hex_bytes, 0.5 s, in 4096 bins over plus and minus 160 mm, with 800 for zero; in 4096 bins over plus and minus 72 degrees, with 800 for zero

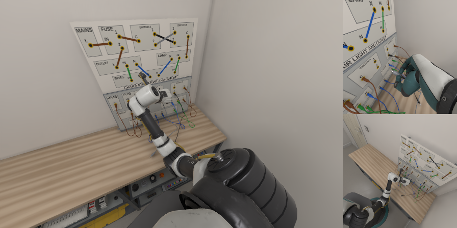R -65 398 562, -28 78 56, 86 -6 51, 0, tips 20 34 107, 19 54 108, 7 45 62, -10 43 56, -22 42 51. Base. Head -44 43. Camera 750, 0 68 73, 100 0 0

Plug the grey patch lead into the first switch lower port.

8299E1D3D7CA74F8ADFFF8078417D880C7D87D6800800800800800800800800800800800800800800
